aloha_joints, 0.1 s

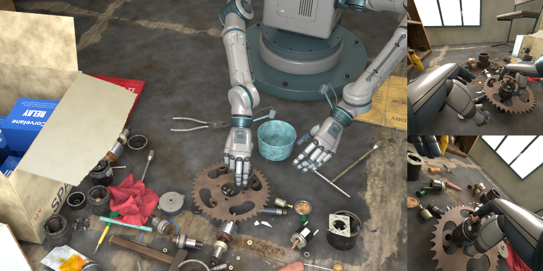R joints 94 -9 45 30 -57 -35 36, 765 63 112, 13 6 -99, 95 28 14, 66, tips 15 9 122, 24 88 123, 6 91 123, -9 31 77, -18 32 69. L joints 126 44 28 90 22 -1 -35, 688 200 182, 23 -59 -77, -97 -20 -14, 85, tips 15 3 122, 21 -97 121, 5 -98 123, -13 -98 119, -28 -97 101. Torso joints 11. Camera 1613 375 1154, -63 -33 -70, -44 90 -3
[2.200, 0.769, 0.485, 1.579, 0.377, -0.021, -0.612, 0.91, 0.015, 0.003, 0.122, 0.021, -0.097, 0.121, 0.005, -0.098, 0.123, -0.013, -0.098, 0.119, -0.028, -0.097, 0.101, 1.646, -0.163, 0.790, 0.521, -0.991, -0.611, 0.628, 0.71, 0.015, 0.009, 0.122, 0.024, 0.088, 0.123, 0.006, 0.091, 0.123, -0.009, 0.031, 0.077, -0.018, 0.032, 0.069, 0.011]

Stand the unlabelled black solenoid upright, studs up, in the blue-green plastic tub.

[2.200, 0.770, 0.485, 1.579, 0.377, -0.021, -0.612, 0.91, 0.015, 0.002, 0.122, 0.021, -0.097, 0.121, 0.005, -0.099, 0.123, -0.013, -0.099, 0.119, -0.028, -0.097, 0.101, 1.636, -0.167, 0.773, 0.519, -1.001, -0.591, 0.640, 0.79, 0.015, 0.003, 0.122, 0.024, 0.092, 0.123, 0.006, 0.092, 0.123, -0.009, 0.031, 0.078, -0.018, 0.033, 0.071, 0.011]
